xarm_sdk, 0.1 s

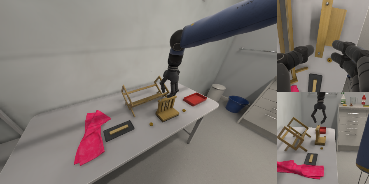R 751 -23 228, 7 4 -100, -67 -74 -7, 37, tips 0 -30 176, 15 29 178, -15 29 178. Base. Camera 141 21 597, 81 23 -53, 27 -96 0
arm.set_servo_cartesian([751.0, -23.1, 228.1, -175.9, -1.5, -42.5])
arm.set_gripper_position(209)
arm.move_thumb(0.0, -30.4, 176.2)
arm.move_index(15.2, 29.4, 178.3)
arm.move_middle(-15.2, 29.5, 178.3)
base.move(0.0, 0.0, 0.0)

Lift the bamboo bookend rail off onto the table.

arm.set_servo_cartesian([780.3, -40.3, 208.2, -179.6, 0.1, -47.5])
arm.set_gripper_position(211)
arm.move_thumb(0.0, -30.6, 176.3)
arm.move_index(15.2, 29.1, 177.6)
arm.move_middle(-15.2, 29.1, 177.6)
base.move(0.1, -0.3, 0.0)
